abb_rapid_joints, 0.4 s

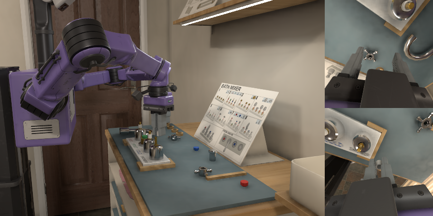R joints 144 50 45 121 -36 -91 42, 423 -209 145, 0 -2 -100, 63 -78 2, 14. L joints 97 35 90 97 -46 -115 -54, 503 109 120, -1 0 -100, -43 90 0, 65. Torso joints 720. Base. Camera 226 -1140 395, 22 96 -17, 98 -22 -1
T_ROB_R: MoveAbsJ [143.5,49.7,44.8,120.6,-36.2,-90.6,41.9], vmax, fine, tool0;
T_ROB_R: g_MoveTo 13.7;
T_ROB_L: MoveAbsJ [96.9,35.3,90.1,97.1,-45.6,-114.6,-54.5], vmax, fine, tool0;
T_ROB_L: g_MoveTo 64.8;
Set_torso [719.8];
Set_base [0.0,0.0,0.0];

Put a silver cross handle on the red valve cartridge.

T_ROB_R: MoveAbsJ [140.1,41.8,48.3,119.6,-35.9,-84.7,44.8], vmax, fine, tool0;
T_ROB_R: g_MoveTo 0.0;
T_ROB_L: MoveAbsJ [88.9,29.9,90.7,82.4,-55.5,-109.6,-68.4], vmax, fine, tool0;
Set_base [0.1,0.0,0.0];
